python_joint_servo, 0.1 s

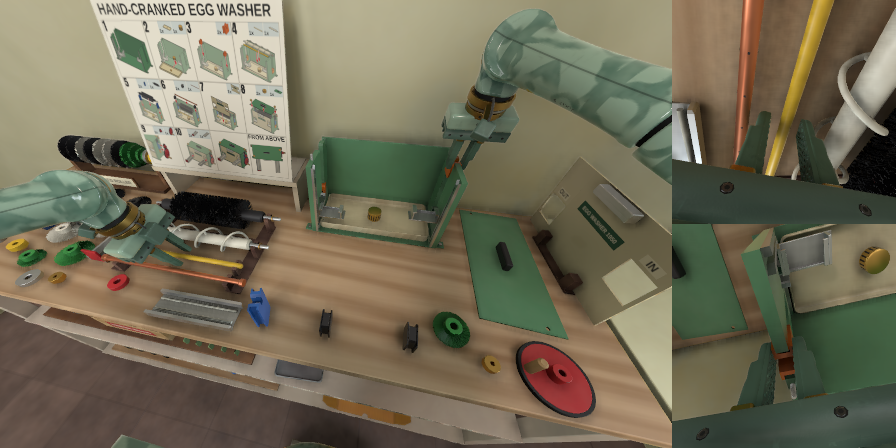R joints 114 18 -88 55 123 -111 73, 691 -163 200, 21 -1 -98, 1 100 -1, 18. L joints 62 91 -60 112 114 -75 -51, 443 432 36, 20 -21 -96, 98 0 21, 27. Torso joints 220. Base. Head 11 45. Camera 199 16 456, 69 13 -71, 19 -98 0
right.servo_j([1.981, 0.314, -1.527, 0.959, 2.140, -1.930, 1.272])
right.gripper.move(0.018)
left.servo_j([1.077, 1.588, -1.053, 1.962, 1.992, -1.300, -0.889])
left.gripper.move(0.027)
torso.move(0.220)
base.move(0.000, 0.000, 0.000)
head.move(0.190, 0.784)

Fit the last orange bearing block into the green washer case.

right.servo_j([1.932, 0.330, -1.530, 0.994, 2.087, -1.875, 1.264])
right.gripper.move(0.000)
left.servo_j([1.073, 1.584, -1.055, 1.959, 1.984, -1.293, -0.891])
